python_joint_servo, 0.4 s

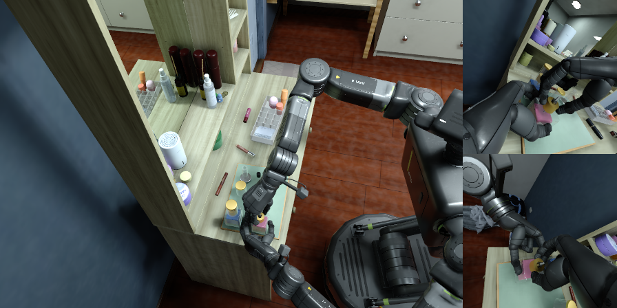R joints 108 24 -101 98 -109 51 -137, 548 19 89, 0 0 -100, 77 64 0, 23, tips 15 28 124, 24 66 125, 6 66 125, -10 40 66, -21 39 59. L joints 53 41 -57 96 -82 23 -147, 550 27 55, -14 -93 -34, -99 15 0, 47, tips 16 -15 124, 24 -77 126, 6 -78 125, -10 -43 56, -22 -41 51. Torso joints 175. Base. Camera 534 505 1154, 8 -56 -82, -100 -2 -9
right.servo_j([1.878, 0.420, -1.769, 1.703, -1.903, 0.895, -2.389])
right.gripper.move(0.023)
right.move_thumb(0.015, 0.028, 0.124)
right.move_index(0.024, 0.066, 0.125)
right.move_middle(0.006, 0.066, 0.125)
right.move_ring(-0.010, 0.040, 0.066)
right.move_little(-0.021, 0.039, 0.059)
left.servo_j([0.921, 0.717, -0.990, 1.672, -1.425, 0.407, -2.557])
left.gripper.move(0.047)
left.move_thumb(0.016, -0.015, 0.124)
left.move_index(0.024, -0.077, 0.126)
left.move_middle(0.006, -0.078, 0.125)
left.move_ring(-0.010, -0.043, 0.056)
left.move_little(-0.022, -0.041, 0.051)
torso.move(0.175)
base.move(0.000, 0.000, 0.000)

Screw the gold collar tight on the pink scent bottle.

right.servo_j([1.864, 0.212, -1.744, 1.668, -2.117, 1.456, -1.459])
right.gripper.move(0.005)
right.move_thumb(0.018, 0.049, 0.117)
right.move_index(0.023, 0.053, 0.122)
right.move_middle(0.005, 0.055, 0.121)
right.move_ring(-0.010, 0.040, 0.062)
right.move_little(-0.020, 0.040, 0.054)
left.servo_j([0.920, 0.715, -0.990, 1.669, -1.422, 0.408, -2.561])
left.gripper.move(0.032)
left.move_thumb(0.017, -0.033, 0.121)
left.move_index(0.024, -0.069, 0.124)
left.move_middle(0.005, -0.070, 0.123)
left.move_little(-0.022, -0.041, 0.050)
